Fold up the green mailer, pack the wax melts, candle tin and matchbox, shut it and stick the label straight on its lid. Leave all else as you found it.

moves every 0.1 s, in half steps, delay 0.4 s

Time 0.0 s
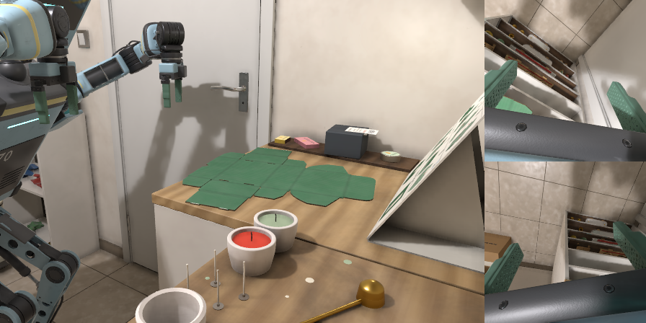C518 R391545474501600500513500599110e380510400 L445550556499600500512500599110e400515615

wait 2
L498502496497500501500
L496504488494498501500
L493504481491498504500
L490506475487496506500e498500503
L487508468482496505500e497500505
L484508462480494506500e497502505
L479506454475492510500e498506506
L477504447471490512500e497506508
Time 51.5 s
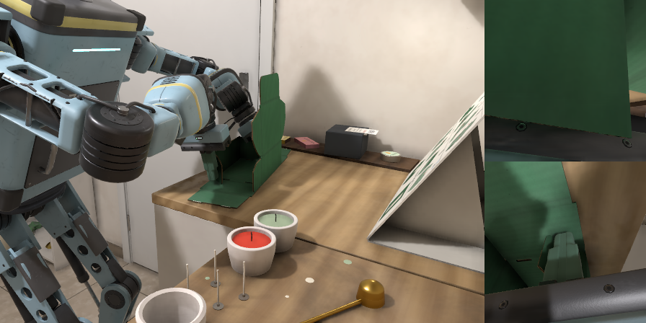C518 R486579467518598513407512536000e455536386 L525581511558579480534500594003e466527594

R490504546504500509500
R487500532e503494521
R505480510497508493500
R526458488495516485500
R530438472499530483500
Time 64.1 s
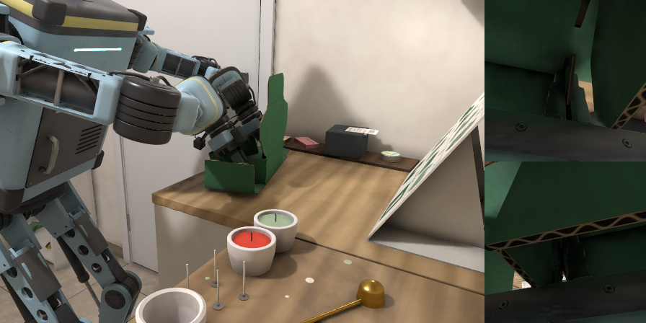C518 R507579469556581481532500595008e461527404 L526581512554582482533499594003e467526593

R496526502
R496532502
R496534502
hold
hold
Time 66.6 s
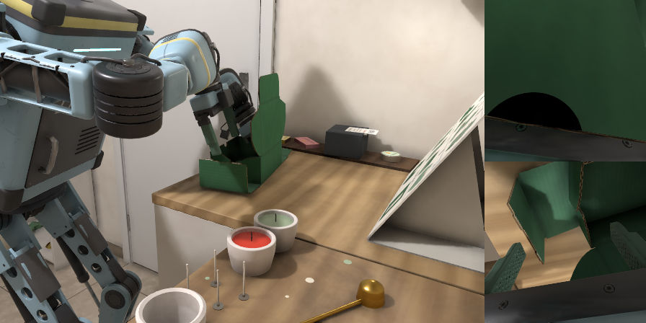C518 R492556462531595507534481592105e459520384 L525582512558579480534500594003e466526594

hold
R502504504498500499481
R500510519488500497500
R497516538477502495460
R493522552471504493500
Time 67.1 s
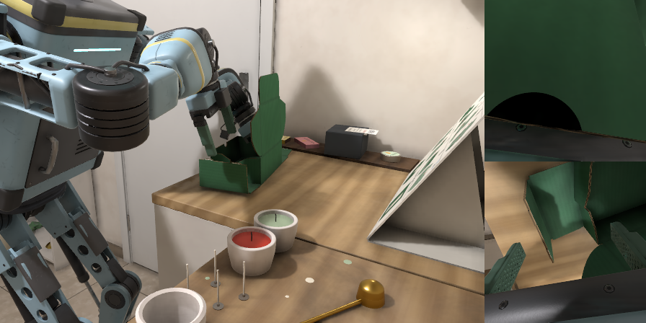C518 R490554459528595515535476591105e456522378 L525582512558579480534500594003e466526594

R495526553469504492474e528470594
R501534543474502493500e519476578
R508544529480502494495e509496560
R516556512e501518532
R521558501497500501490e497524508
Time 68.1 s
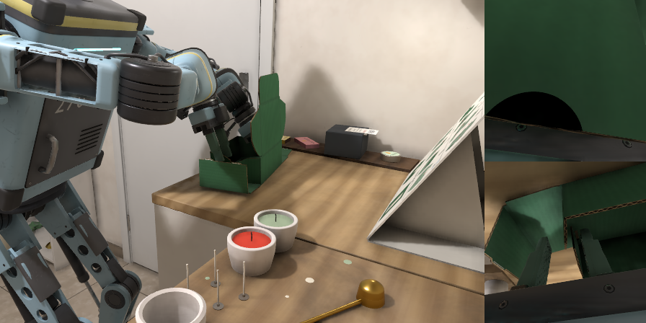C518 R491570473535593486537500593034e463520403 L525582512558579480534499594003e466526594

R503504502502500501500 L500506500504500509500
R504506500504500509500 L501504498504500509500
R506510499505500515500
R507512500507502519500
R507512500505502518500 L500506500
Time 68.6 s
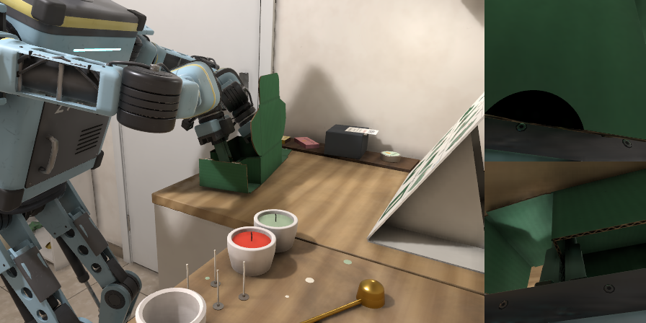C518 R493575474535593486536500593003e463523405 L526582512557579480534500594003e466526594

R506508499502502511500 L500516500499500494500
R504504500501502503524 L499524502496500491500
R502502501 L498524503497500493500
R502494501499500502533
R497470501
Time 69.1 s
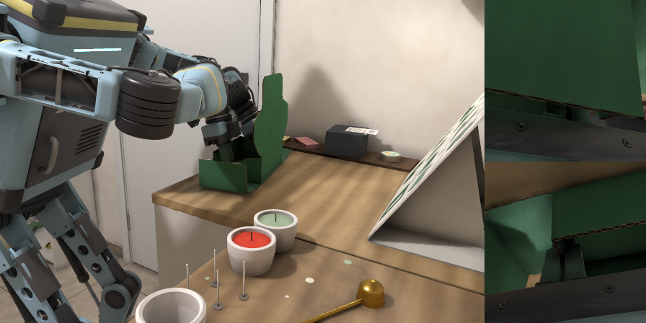C518 R494577474523597492536499593002e462525403 L526581512555582481533499594003e467526593

R490448501500500500522e507470497
R489432495503500499500e506464487
R487428487507500500529e503468473
R489442469517500496500
R494462454524500492535
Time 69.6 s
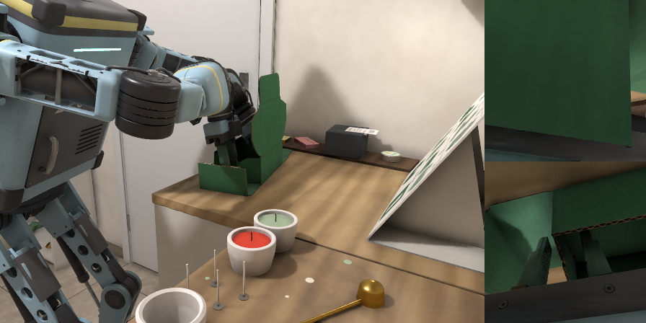C518 R494575474521597492536500593036e462524403 L526582512558579480533500594003e466526594

R498478444530500490500
R499492450531500491517
R505526470525500497500
R510560495518498502500
R514570511511498502500
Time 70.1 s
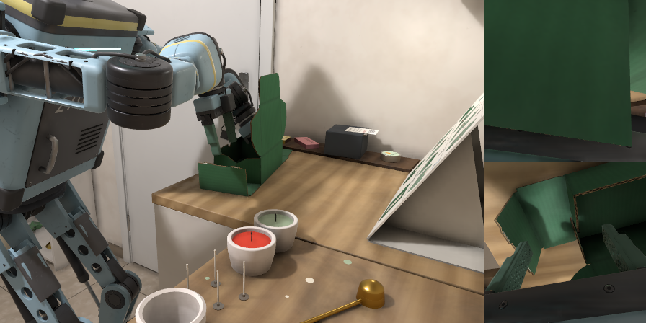C518 R491559468525597503536487593093e461519391 L526582512558579480533500594003e466526594

R513564517
R510554518501500503500e499522513
R506548516501500503500e500516512
R505536510
R505528508
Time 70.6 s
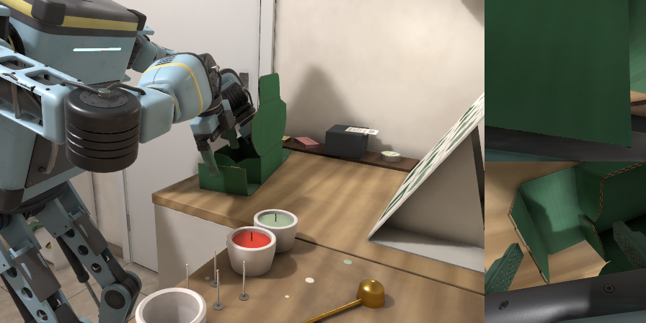C518 R492567461528593523535468588110e453530376 L526582512559578480533499594002e466526594

R504514505
R502514504
hold
hold
R502510508
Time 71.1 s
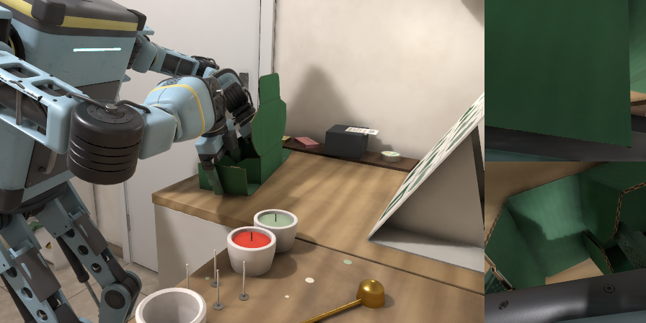C518 R494577464527593524535468588110e453534379 L526582512559578480533499594002e466526594

R502508515
R502504520
R501500522
R502494515507502497500
R503484514506502494500
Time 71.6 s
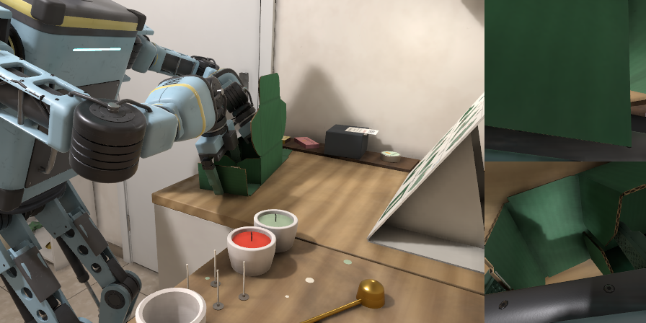C518 R494578464526594522535470589110e453534380 L526582512559578480533499594002e466526594

R504478512506502494500
R506476513506502494500
R510472514509502489500
R513464517514502485500
R518460523516504482500 L497524501498500499500
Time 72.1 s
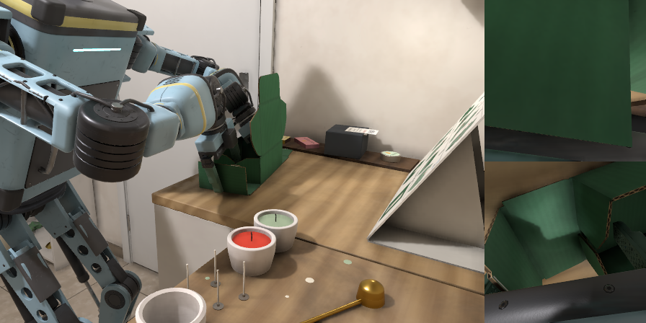C518 R494576466528594522535469588110e454534381 L526582512558579479534500594003e466526594

R525460528518506478500
R529464533519506477500
R526470533518504478500e499504502
R522486528515502484500
hold
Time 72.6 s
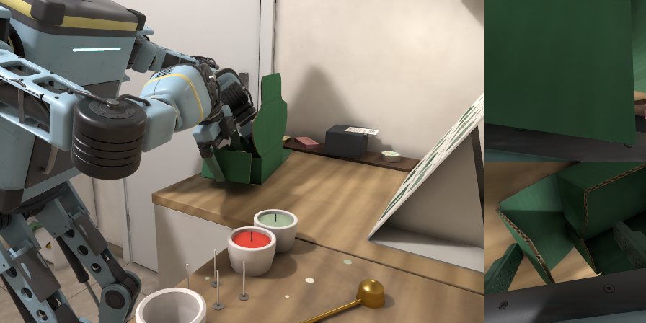C518 R495568468536589527535461585110e454532380 L526582512559579480533499594003e466526594

hold
hold
R512508496508494498500
R507508481508490503500
R495520466505488508500
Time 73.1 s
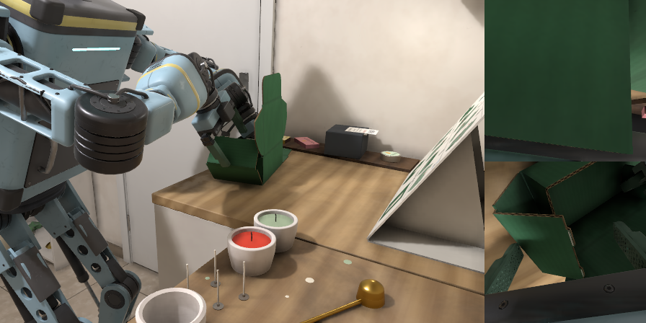C518 R497560472547582531533451580110e454531381 L526582513560578480532499595003e466526594

R482534460502488511500
R484550473501492513500
R493556496501494510500e489520495 L494524494
R505544518
R514520530499500502500
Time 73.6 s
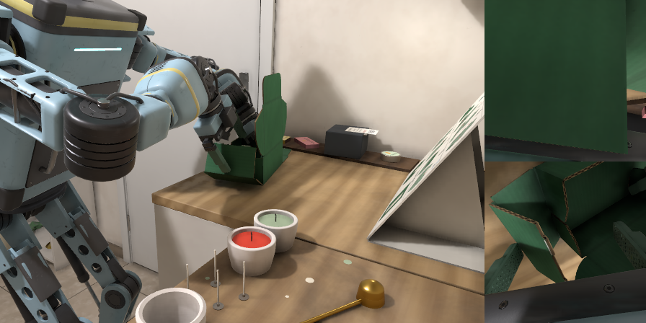C518 R497563467541584535530451582110e452532376 L526582513560578480532499595003e466526594

R514490530499502497500
R514468523501504491500
R518458523505506484500
R524456525507510481492
R525458528509510478500
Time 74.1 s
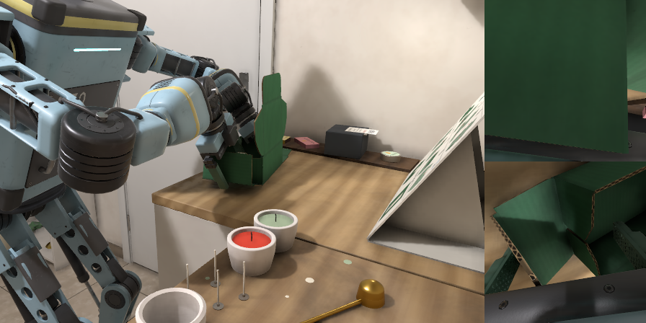C518 R496573469535587536531453583110e450536376 L526582513560578480533499595003e466526594

R525466528511510479500e508496514
R518480516e505496510
R510492506503502495500
hold
hold
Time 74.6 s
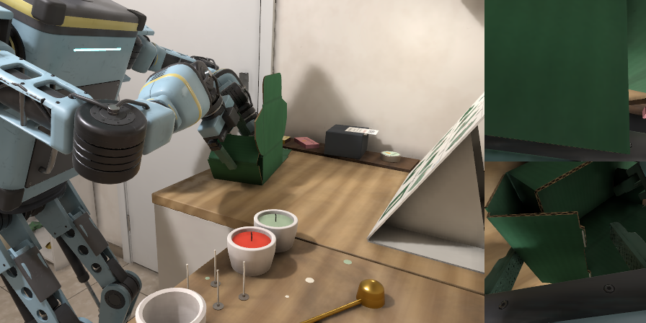C518 R501562475550578538529444578103e453535381 L526582513560578480533499595003e466526594

hold
hold
R511504505503504492478
R520506506503506488468
R519518500489508491500
R516526494470508495484
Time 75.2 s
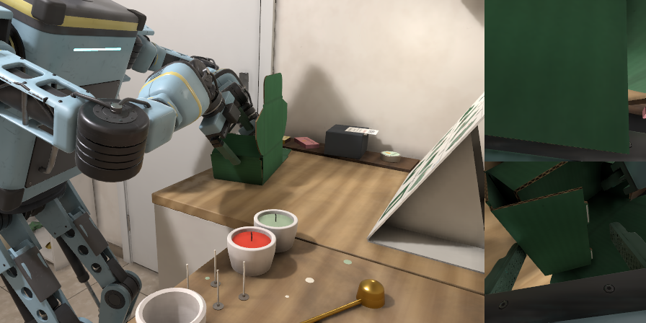C518 R502560477554575538528441576102e454534382 L526582512560578480533499595003e466526594

R510534495460506503500
R508540495457504508495e527470555
R504538493460502510500
R503536492466500512477
R499536490468500513500
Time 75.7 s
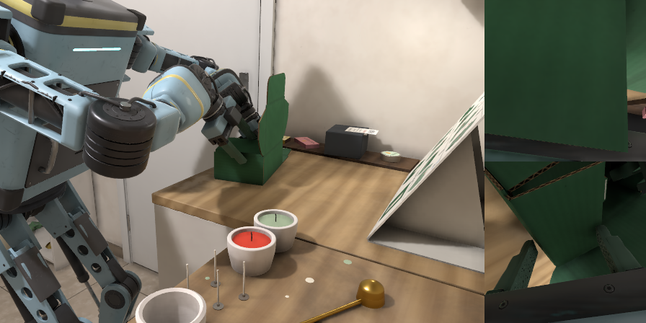C518 R505564476560576525529450581073e455535386 L526582512560578480532499595003e466526594

R498532489468500513490
R499528487469500511490
R498518485471500508469
R497510486482500503500
R499506490490500496490 L496522495
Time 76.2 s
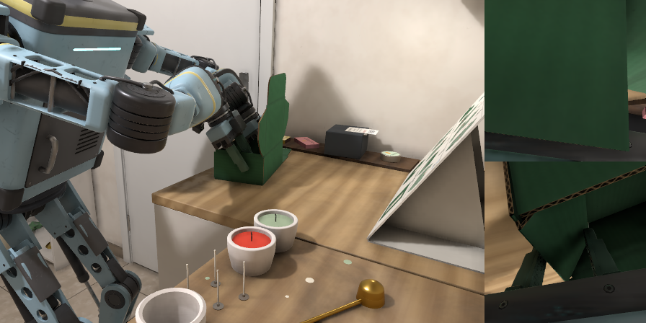C518 R506573474552585497533483593044e460529399 L526582512559578480532499595003e466526594

R502502494495500492490e503492499 L498514496501502506500
R502502494497500493490 L500504500502500511500
R503506495497500493491 L500502500504500509500
R502514497 L501502498503500507500
R502520497496500495500
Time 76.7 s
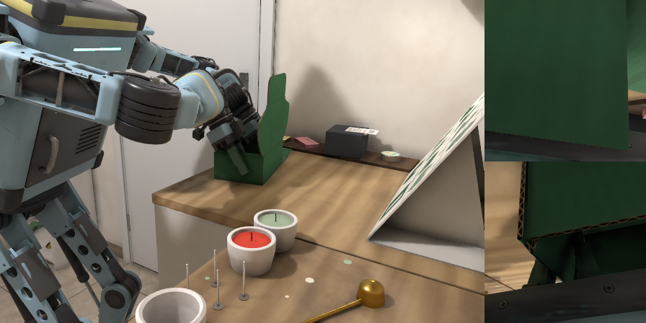C518 R505576472551584482534500594020e461528406 L526582512559578480533499595003e466526594

R504526498
R503532499498500499500
R503534499
R502540501499500502494
R503544499
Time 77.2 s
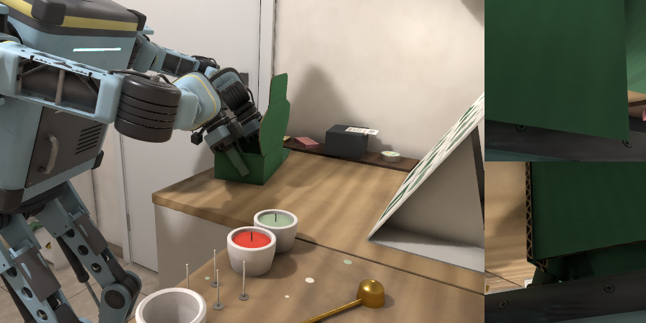C518 R505577471556581480534500594013e462527405 L526582512557580481532499595003e467526593

R504542500
hold
hold
hold
hold
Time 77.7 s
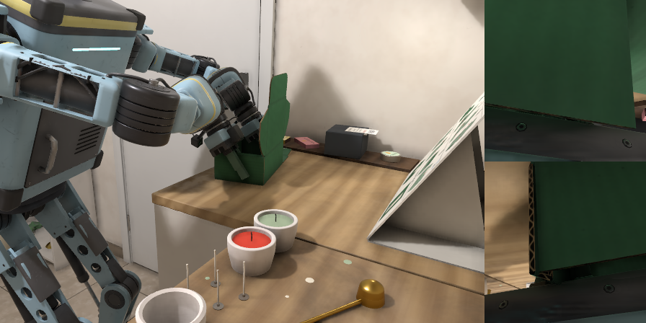C518 R504579471553582481535499594010e461529405 L526582513556581482532499595003e467526593

R506522502498498496504
R504508500497498498500
R504492498498498499500
R504480498499500497497e504482498
R504480498498500496500
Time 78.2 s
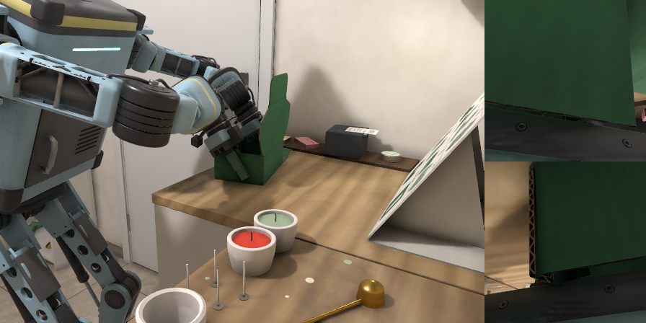C518 R504579471553583481535499594009e461529405 L526582513556581482532499595003e467526593

hold
hold
R501496503502500497500
hold
R502498501
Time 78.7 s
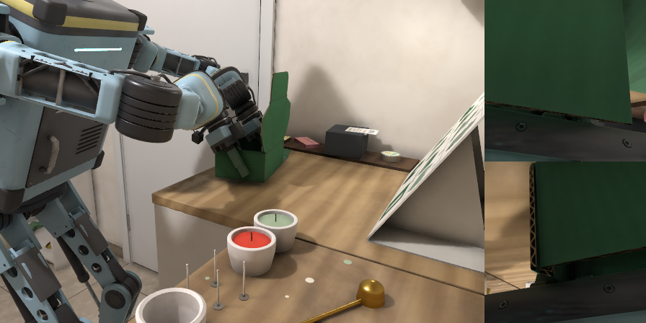C518 R505577470551584480534501594009e462527405 L526581512555581480532501595003e467526593

R502510501500500493500
R502520501499500490500
R501524498
R501526498
R501532498
R501538498
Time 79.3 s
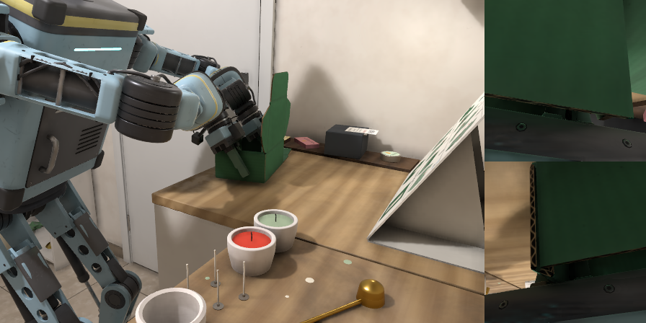C518 R505577471553583481534501594009e462527405 L527581512556581481532500595003e467525593

hold
R499536497494500494505
hold
hold
hold
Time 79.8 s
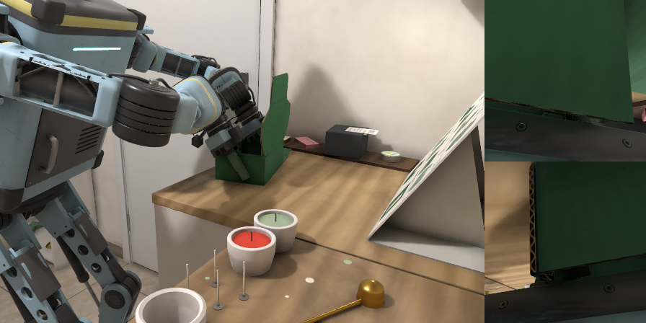C518 R505579471553583482534499594010e461528404 L526582513555581482532499595003e467526593

hold
L497500501499502502512
L498496503499502502528
L497494505
L497490508501500503500
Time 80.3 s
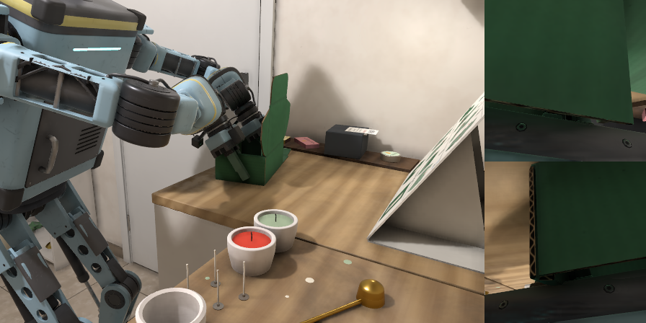C518 R505579471553583482534499594010e461529405 L526582513556581482532499595003e467526593

L487478509502500508500
L476460511504500512500
L469446516506500516500
R499530497 L463440517507500519504
R499518497 L467442515505502518500
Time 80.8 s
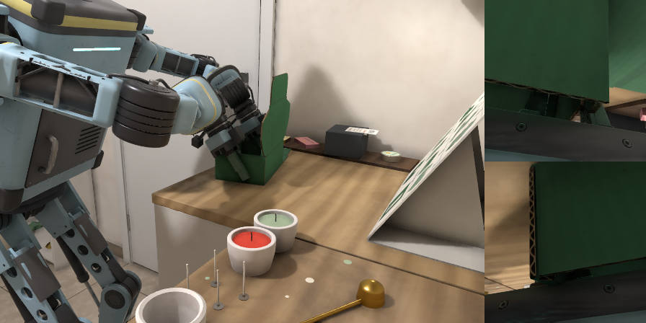C518 R505579471553583482533499594009e461529405 L525580514554582482533500595031e466525594

R499506494 L471454512505502515500
R492502486 L483472508504500509500
R487504475
R488506478
hold
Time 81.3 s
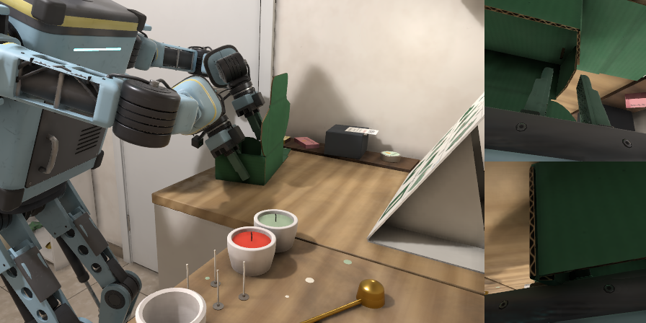C518 R505579471553583482533499594009e461529405 L516567517543589485533500594031e465518597

hold
hold
hold
hold
R499516497 L506500528502500508485
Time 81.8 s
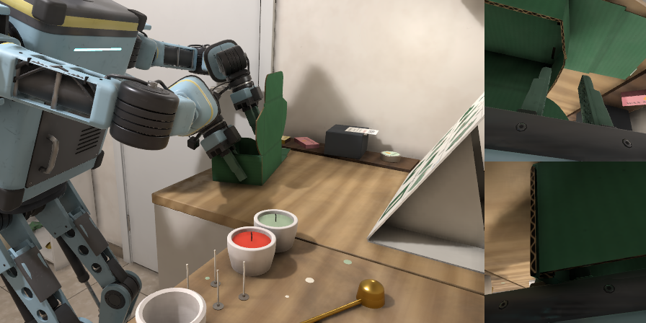C518 R503578468555581481534499594010e461529401 L514563518539591487533500594035e465516597

R499522497e499504502 L510498559505500515466
Re500502500 L515498588506498520500
R498520496 L516502605508498521500
L517512612505500518500
L513520607504500512500
L511520592503500507500
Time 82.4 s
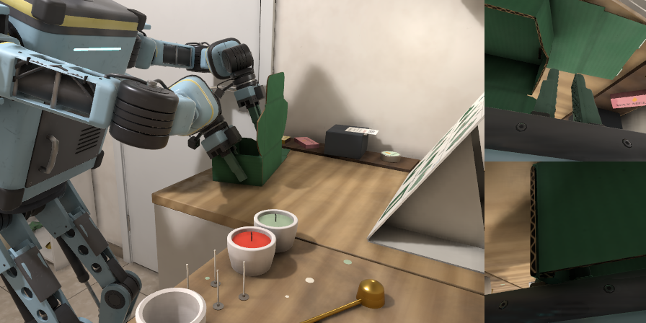C518 R503579468554582481534499594009e461529401 L516563526532594489533500594011e463514599

L509516572502500504500
L506510539
L501504513502500501500
hold
hold
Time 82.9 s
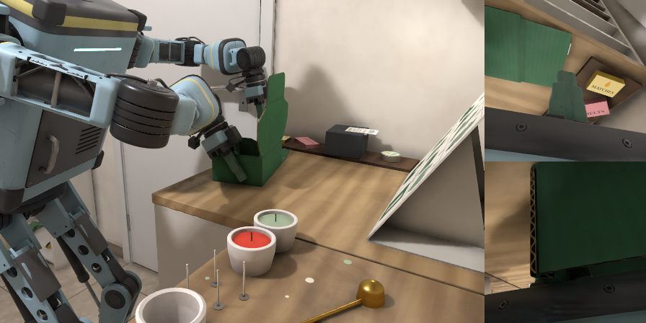C518 R503579468554582481534499594009e461528401 L519566553521598493533500595000e451510607

L513520494
L528540489
L536550485e533520481
L536550485e534516479
L524550489
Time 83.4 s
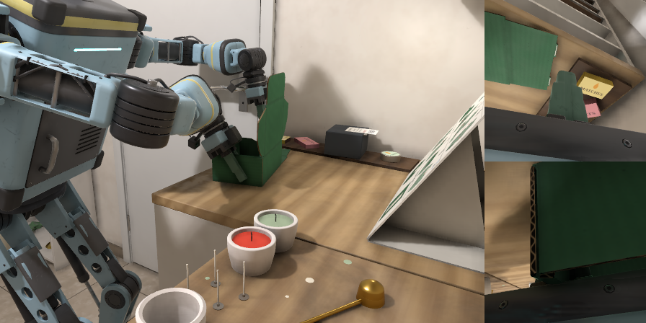C518 R503579468554582481534499594009e461528401 L520567556520598493533500595000e449509608

R497518498496500495500 L509548494
L502538497
L501528498
hold
L502508501
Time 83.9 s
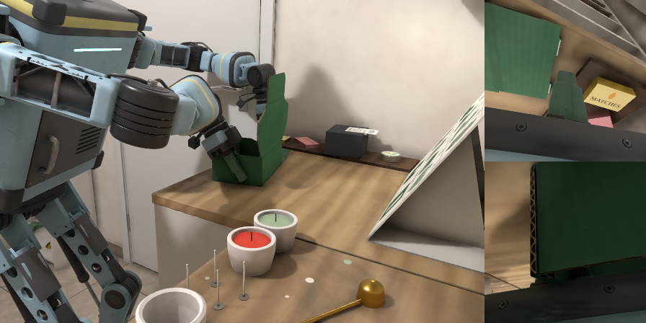C518 R503579468553582481534499594009e461528401 L527580553520598493533500595000e456514604

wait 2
L500506496
L501506491
L500504486
L499502483
L500496486
L499490490
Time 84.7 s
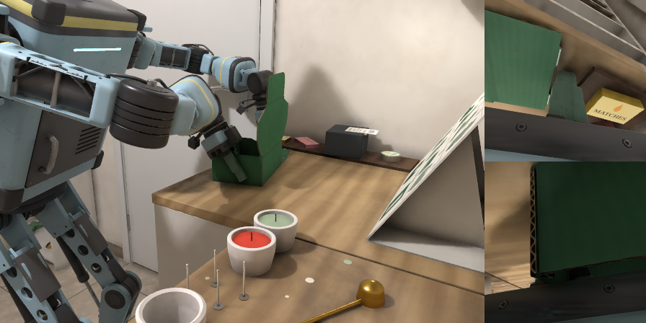C518 R503579467554582481534499594009e461528401 L527584553520598494533499595000e457515603

L498484492
L496482491
L496474488492502502500
L496468483485502505500
L493468477471500508500
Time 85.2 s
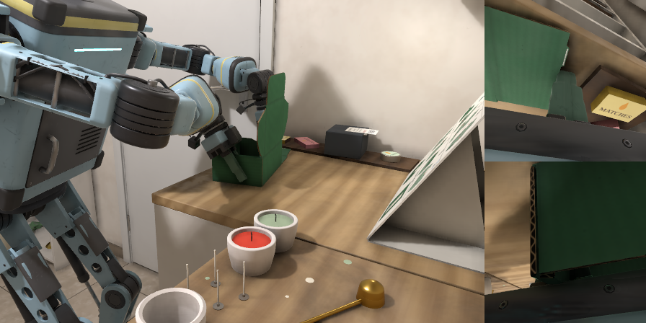C518 R503579467554582481534499594009e461528401 L527583551520598494532499595000e458516603

L491472469458500514500
R498518499 L488482455446500518500
L484494443442502518500
L484512443455500514500
L488520455474500507500
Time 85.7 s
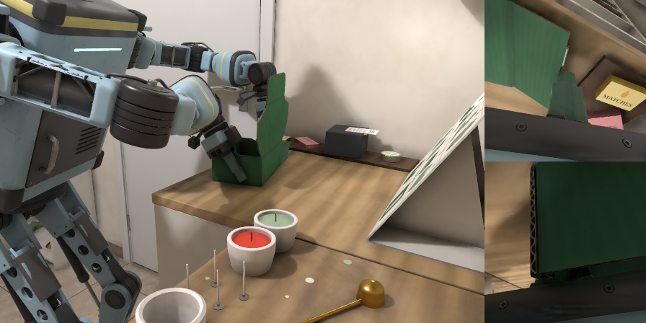C518 R503579467553582481534499594009e461528401 L526576549517597484532509594000e456514604

L490530468488500504500
L490536470
L495512473498498496500
L499474476496496491518
L498454470490492489500
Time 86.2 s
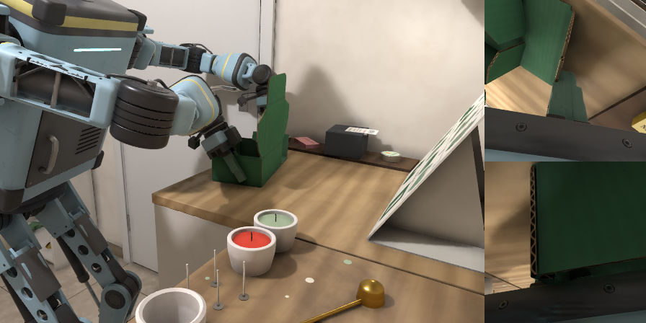C518 R503579467553583481535500594010e461528401 L523575538506585448529548583000e455515605

L499452464485492493500
L500468474489496495500
hold
hold
hold
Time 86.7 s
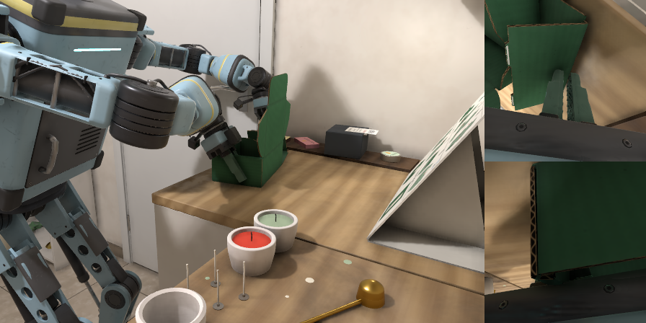C518 R503579467553582480535500594010e461528401 L521574531511582444528551581014e454515605

hold
hold
R500520500 L494508487512502500491
R500524500 L488516474524504499482e527502484
L484522466533506497500
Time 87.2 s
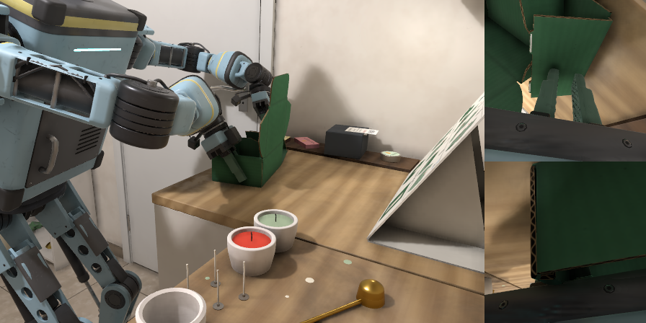C518 R503579467553582481534500594009e461528401 L521570528514579441528554579018e453514606

L486526470534506495500
L487532475533504497500
L490526482527502498507
L494494491517500499500
L496456502506500502512
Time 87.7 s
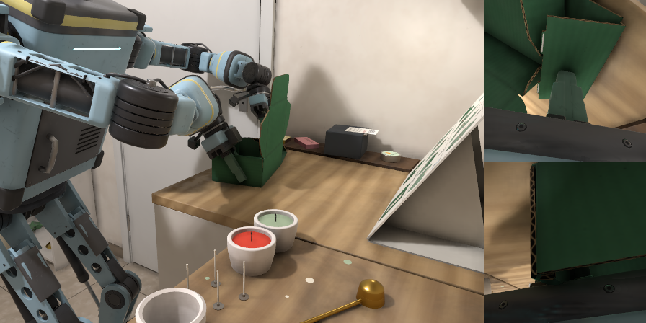C518 R503579467553583482534499594009e461528401 L519572523514587453531542585000e457515603

L497430508
L498424511501502503524
L500442514500502504500
L504464519498500503534
L505480522498500503500
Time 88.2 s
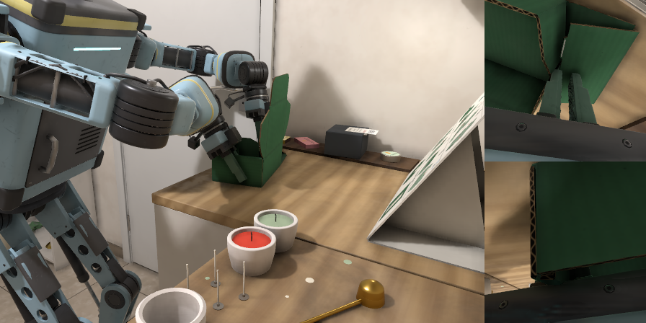C518 R503579467553583482533499594009e461528401 L517572520514594470533524591012e464516598

L506488520498502503534
L507494519497502505500
L507498519497500505532
L506510516497500505500
L504524509495500504512
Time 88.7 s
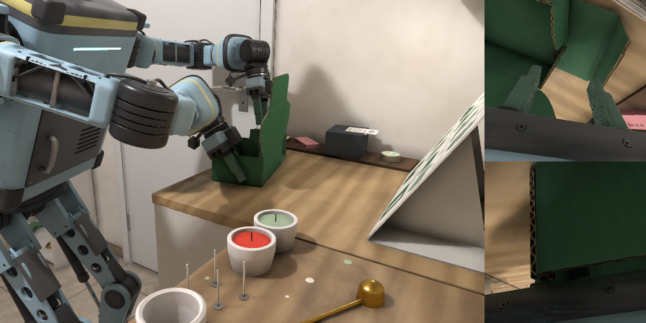C518 R503579468553583482533499594009e461528401 L517558524512594469533525591060e462512600

L501544498494502506500
L499558487497502505500
L496564481500500504500
L495558478501500503500e510514492
L496550481e511510490
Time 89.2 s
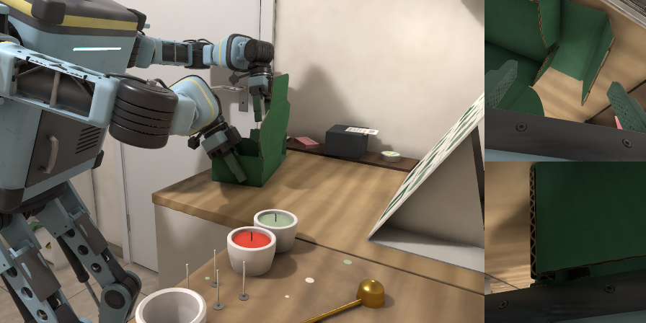C518 R503579468553583482533499594009e461528401 L518560528508594466533530590110e460512601

L498544485
L499536487499500502500
L498528492
L500514496
L499510497
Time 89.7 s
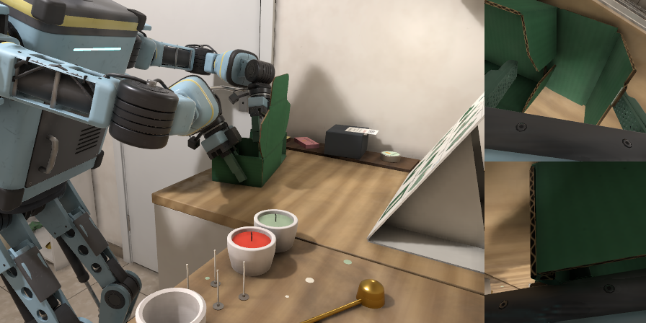C518 R503579468553583482534499594009e461528401 L516575523504593465533532589110e462516599

hold
hold
L494508494
L489504491
L486502489496498502500
